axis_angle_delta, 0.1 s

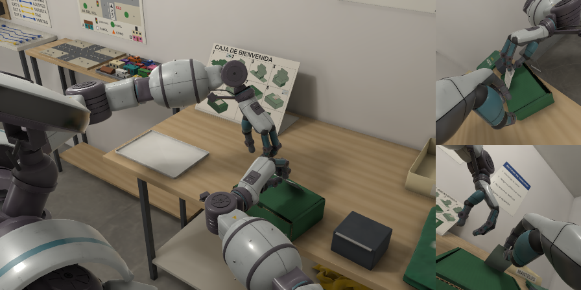R 793 22 151, 83 6 -55, 55 4 84, 0, tips 21 50 152, 29 67 153, 6 68 153. L 846 159 152, 7 1 -100, -9 100 0, 35, tips 21 -30 153, 30 -86 155, 6 -86 154. Base. Camera 8 -675 898, 54 66 -52, 77 -63 -1

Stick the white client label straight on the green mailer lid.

right position: -0.8 -0.1 -2.5; thumb: 0.0 0.4 -0.1; index: 0.0 -0.3 -0.1; middle: 0.0 -0.1 -0.1
left position: 0.0 0.0 0.0; thumb: 0.0 0.0 0.0; index: 0.0 0.1 0.0; middle: 0.0 0.0 0.0
base: 0.0 0.0 0.0
